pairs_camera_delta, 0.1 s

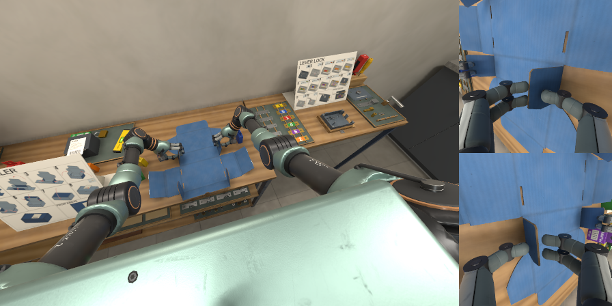R -60 -43 863, -54 59 60, -79 -11 -60, 18, tips 0 -18 129, 12 17 130, -12 17 131. L -268 10 830, 56 31 77, -77 52 36, 16, tips 0 17 128, 12 -17 131, -12 -17 131. Base. Camera 770, 0 -51 -86

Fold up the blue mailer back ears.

R: position x=+0 y=+0 z=+0 grip=-9 thumb thumb_x=+0 thumb_y=+5 thumb_z=+0 index index_x=+0 index_y=-5 index_z=+0 middle middle_x=+0 middle_y=-5 middle_z=+0 | L: position x=+0 y=+0 z=+0 grip=-9 thumb thumb_x=+0 thumb_y=-5 thumb_z=+2 index index_x=+0 index_y=+5 index_z=+0 middle middle_x=+0 middle_y=+5 middle_z=+0 | base forward=+0 left=+0 turn_left=+0.0
